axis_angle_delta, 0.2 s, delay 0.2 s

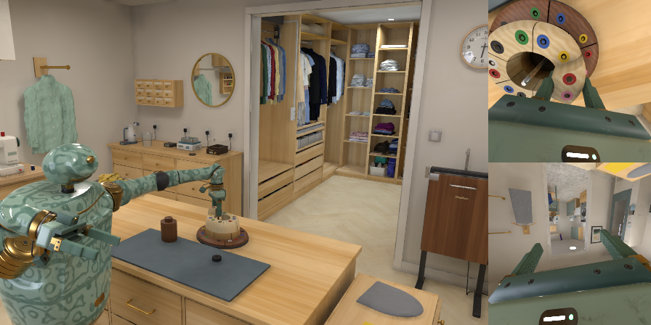R 401 -354 1296, 96 6 -29, -12 97 -21, 110. L 386 721 974, 0 0 -100, -59 81 0, 49. Base. Camera 829 -1056 1671, -16 96 -23, 99 17 1

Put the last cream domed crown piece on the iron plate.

right position: 0.0 0.0 0.0
left position: -0.1 0.1 -2.8; gripper: 3.8
